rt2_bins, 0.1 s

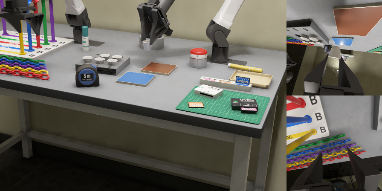R 398 -300 120, 6 0 -100, 1 100 0, 75. L 265 94 102, 76 -22 -61, 28 96 0, 34. Camera 1584 646 483, -85 -37 -38, -40 92 2

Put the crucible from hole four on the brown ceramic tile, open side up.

0 128 128 128 128 128 128 0 126 138 120 129 129 132 146
